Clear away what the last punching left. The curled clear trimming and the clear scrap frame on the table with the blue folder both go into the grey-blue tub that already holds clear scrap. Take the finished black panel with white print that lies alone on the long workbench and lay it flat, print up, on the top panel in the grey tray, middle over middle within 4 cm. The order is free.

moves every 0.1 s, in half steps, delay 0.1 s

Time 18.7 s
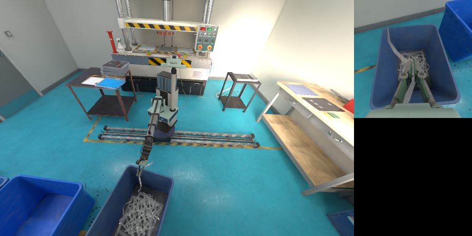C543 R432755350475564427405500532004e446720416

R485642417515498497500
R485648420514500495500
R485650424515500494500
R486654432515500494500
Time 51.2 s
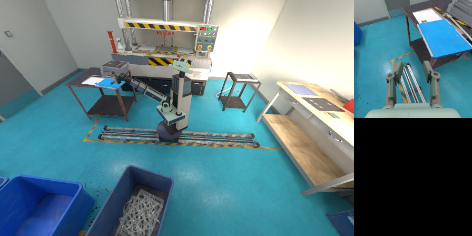C543 R304683609424555535543501590050e369664587

B457524433
B453524431
B449524429
B444522428
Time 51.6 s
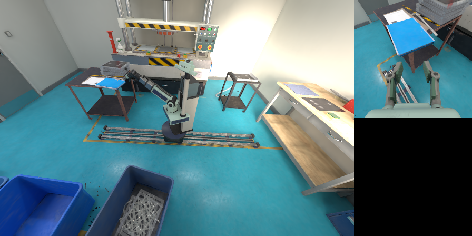C543 R334683645433555550560501580050e393664611

B440519427
B436517425
B433514424
B430510423
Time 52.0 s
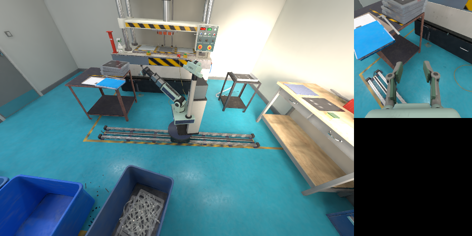C543 R379683682446555564577501564050e429664635

B428506422
B426502422
B425498422
B425494421
